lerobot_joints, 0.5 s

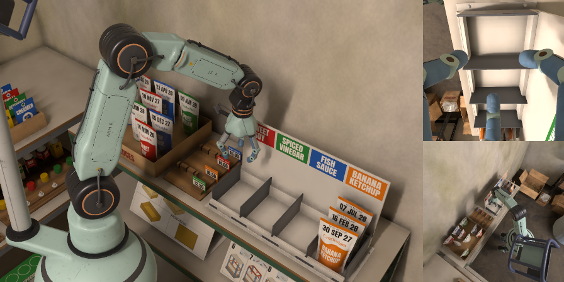R joints 45 12 108 8 57 3, 311 -295 211, 0 4 -100, 62 -78 -3, 64, tips 0 -40 147, 35 20 147, -35 20 147. Torso joints 284. Base. Camera -719 -572 1146, 72 26 -64, 33 -94 -1
{"j1.pos": 44.6, "j2.pos": 11.7, "j3.pos": 107.6, "j4.pos": 7.9, "j5.pos": 57.2, "j6.pos": 2.7, "grip.pos": 45, "thumb_x.pos": 0.0, "thumb_y.pos": -39.9, "thumb_z.pos": 146.9, "index_x.pos": 34.5, "index_y.pos": 19.9, "index_z.pos": 146.8, "middle_x.pos": -34.6, "middle_y.pos": 19.8, "middle_z.pos": 146.8, "t1.pos": 283.8, "forward.pos": 0.0, "left.pos": 0.0, "turn_left.pos": 0.0}

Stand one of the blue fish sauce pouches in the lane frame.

{"j1.pos": 27.6, "j2.pos": 6.8, "j3.pos": 112.5, "j4.pos": 6.3, "j5.pos": 52.7, "j6.pos": 37.2, "grip.pos": 45, "thumb_x.pos": 0.0, "thumb_y.pos": -39.7, "thumb_z.pos": 146.9, "index_x.pos": 34.9, "index_y.pos": 20.6, "index_z.pos": 146.7, "middle_x.pos": -35.3, "middle_y.pos": 20.0, "middle_z.pos": 146.6, "t1.pos": 283.8, "forward.pos": -0.1, "left.pos": 0.2, "turn_left.pos": 0.0}
